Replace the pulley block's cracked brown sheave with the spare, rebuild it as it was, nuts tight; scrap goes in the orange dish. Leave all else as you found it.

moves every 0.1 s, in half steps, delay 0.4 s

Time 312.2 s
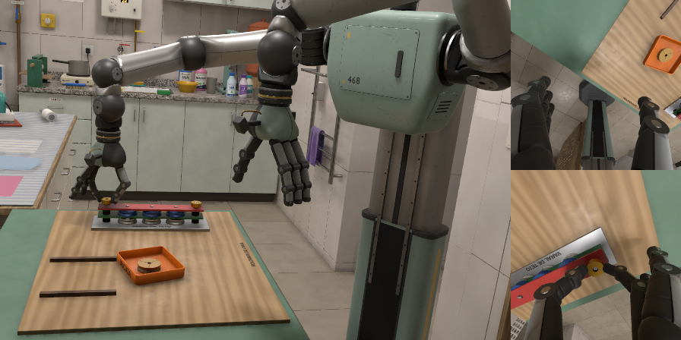C514 R413612587500600500402500519021t500479644i523581644m500518646r477578645e456519643 L509567489500600500430500571126t500576645i523426647m500426647r477426647e578468477

R504498501502390501500t500499500
R503496502500390500500t500498500m500502500e496488492
R503496500501388498500t500497499
R503498500501388498500i500502499r500503499
R506498499500390500500t500499500i500509494m500502500r500511494
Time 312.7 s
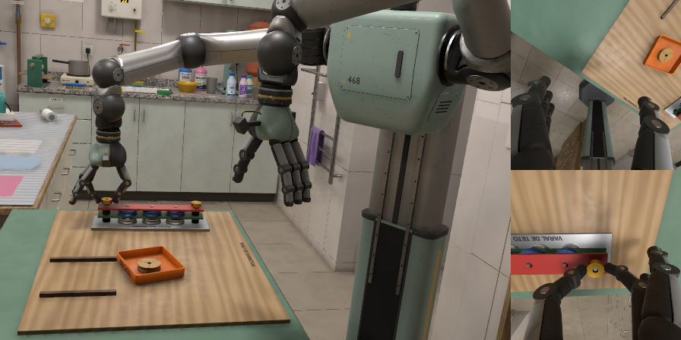C514 R414612586500600500407500463025t500477645i523582644m500520647r477578645e456517642 L509567489500600500430500571126t500576645i523426647m500426647r477426647e578468476

R506496499500390500500i500511493r500514492e498486493
R504496501502390501500i500514490r500516490
R504498501502390501500i500513491r500514491
R506498502501390498500i500510492r500511493
R504496501501390498500i500506495
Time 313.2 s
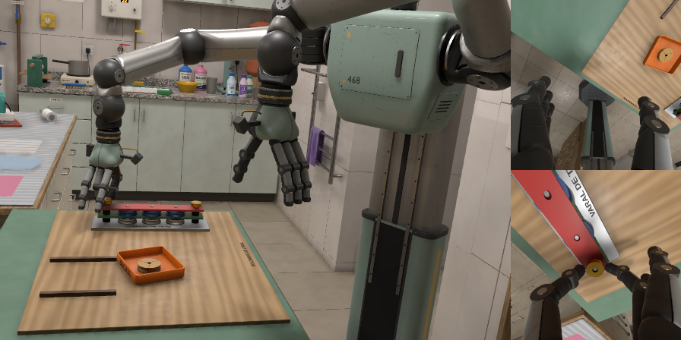C514 R414612586500600500485500401030t500475644i523583643m500522647r477581644e455514642 L509567489500600500430500571126t500576645i523426647m500426647r477426647e578468476

R502498501500390500500i500502498r500503497e497488490
R502498501500388500500r500502498
R504496501500388500500i500502498
R504498501500390500500i500503498r500503498e497482488
R503498502502388501500r500504496
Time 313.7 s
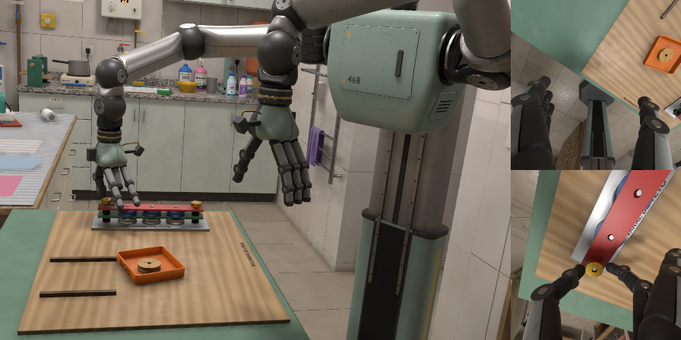C514 R414612586500600500577500436030t500475645i523599632m500523647r477601631e455511641 L509567489500600500430500571126t500576645i523426647m500426647r477426647e578468476

R502496501502388501500i500504496r500503497
R504498501500388500500i500503497r500502498
R503498500500390500500
R502498501500390500500
R503496500500390500500
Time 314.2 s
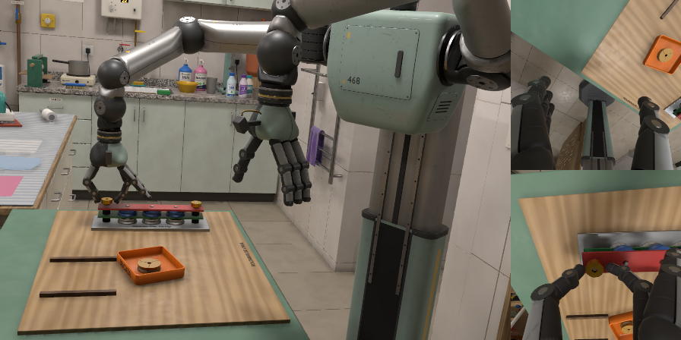C514 R414612587500600500594500535030t500475645i523599632m500523647r477601631e454506641 L509566489500600500430500571126t500576645i523426647m500426647r477426647e578468477

R503496502502388501500
R502496501502388501500
R503498500500388500500
R503498500501390498500
R503498500502396501500
